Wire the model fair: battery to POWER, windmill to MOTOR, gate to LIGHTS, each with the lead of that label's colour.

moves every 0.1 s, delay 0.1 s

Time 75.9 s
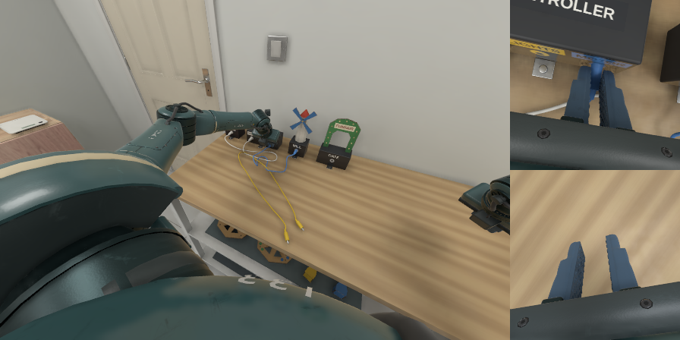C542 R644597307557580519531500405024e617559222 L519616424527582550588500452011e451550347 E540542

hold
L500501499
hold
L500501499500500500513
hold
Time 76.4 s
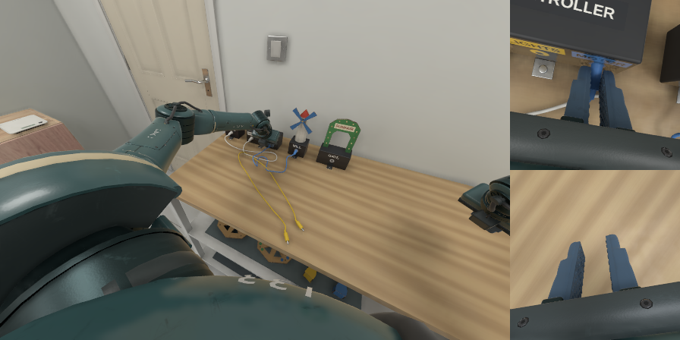C542 R644598307557580519531500405024e617559222 L519617424528581551588500453011e451549347 E540542

L499501499499500500500
hold
hold
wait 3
L500499501
hold
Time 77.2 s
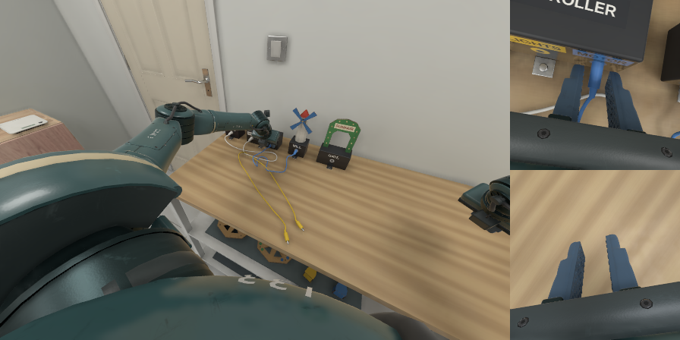C542 R644598307557580519531500405024e617559222 L518617424528582550588500453024e451549347 E540542

hold
hold
L499494496
L498489491500501500516
L500487487500505500500
L504488482500510500500
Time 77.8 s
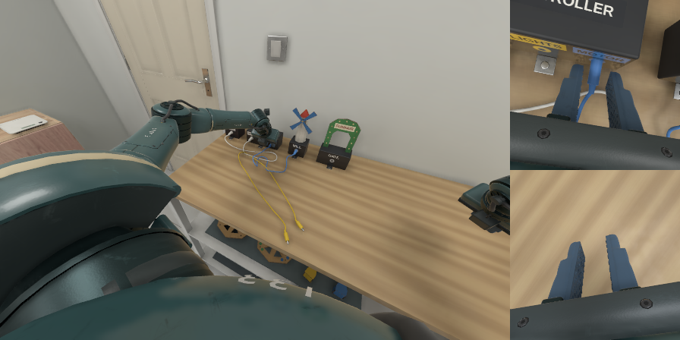C542 R644598307557580519531500405024e617559222 L518614421528582550587500451034e447547347 E540542

L507489478500515500500
L509490474500519500500
L510493472500520500500
L509494471500520500500
L509495470500519500500
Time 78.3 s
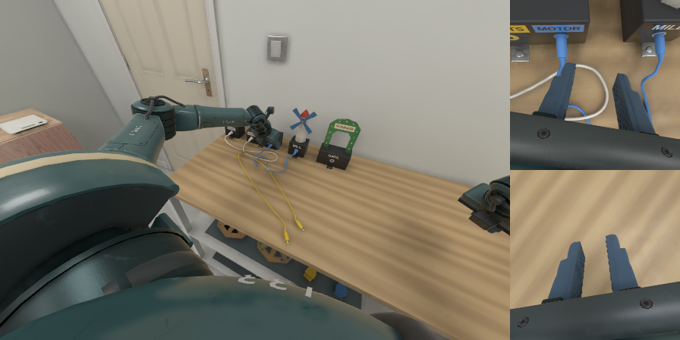C542 R644598307557580519531500405024e617559222 L522609408542582539568500427040e438545345 E540542

L509496470500519500500
L509497469500520500500
L508497469500520500500
L507497468500519500500
L506498468500519500500
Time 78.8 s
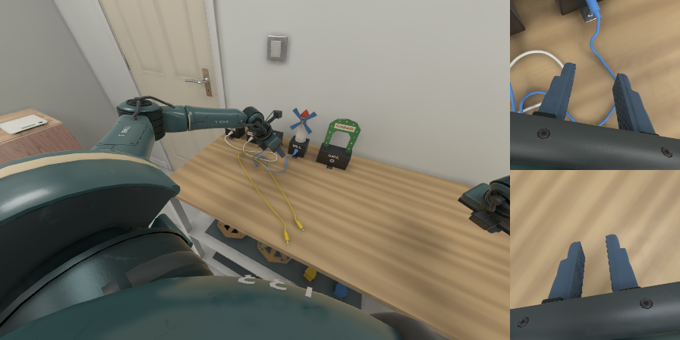C542 R644598307557580519531500405024e617559222 L527606391554582522538500407040e433545343 E540542

L506499467500520500500
L505499467500520500500
L505498467500520500500
L504499467499520500500
L503500467499520500500
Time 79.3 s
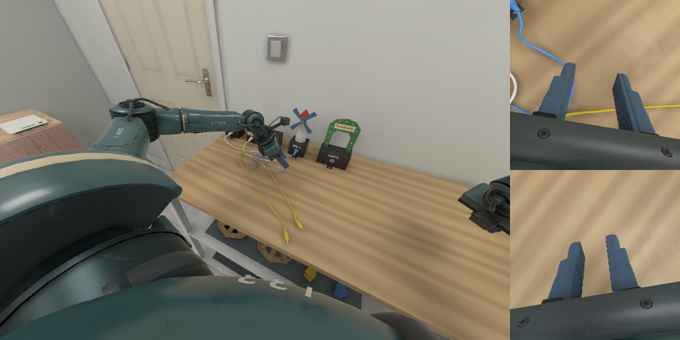C542 R644598307557580519531500405024e617559222 L530605373558581501502500400040e430546342 E540542

L503500466500519500500e499497500
L502500467500519500500e502498501
L501500467500520500500
L500501467500520500500
L500502468500519500500
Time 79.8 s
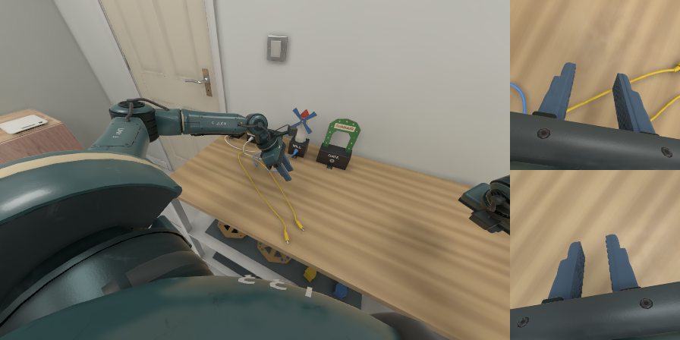C542 R644598307557580519531500405024e617559222 L530605353554581478462500407040e431546342 E540542

L499501468500519500500
L498501469499520500500
L497502470499520500500
L497503471500519500500
L497503471500519500500
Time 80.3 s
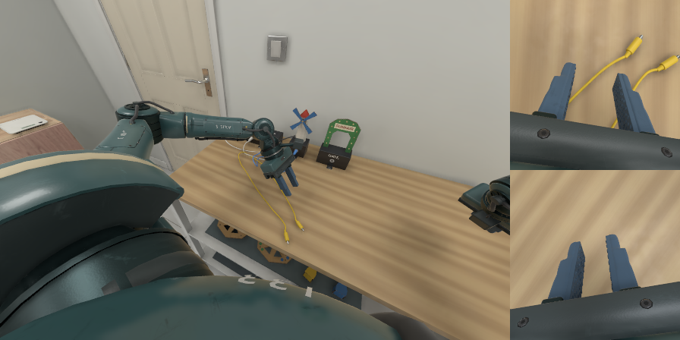C542 R644598307557580519531500405024e617559222 L529606338544581461434500425040e434548343 E540542

L496502472500520500500
L495503473500520500500
L494503474500519500500
L494504475500519501500
L494505476500519501500e514499504
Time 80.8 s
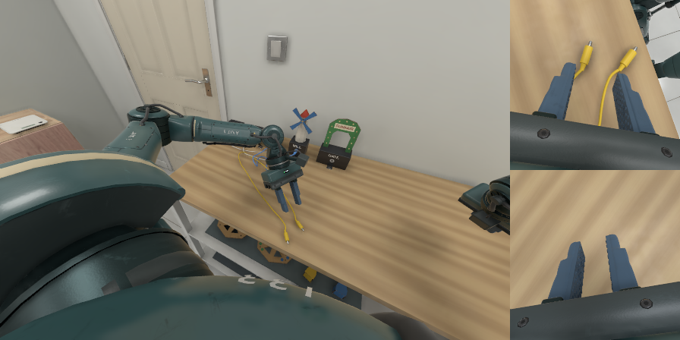C542 R644598307557580519531500405024e617559222 L527608322525581448410500457040e439550345 E540542

L493506478500519500500e513501503
L492506480500519500500e513505502
L492507483499517500500e512504502
L494508487500514500500
L497510491500508500500
